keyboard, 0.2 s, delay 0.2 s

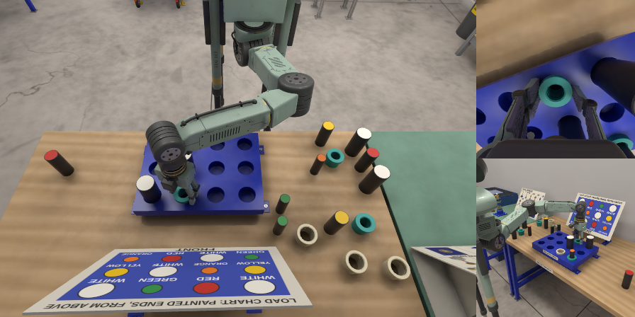R -141 690 325, 0 100 0, -95 0 32, 57. Base. Camera 770, 3 84 54, 100 -3 0

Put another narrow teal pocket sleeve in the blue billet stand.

> z14
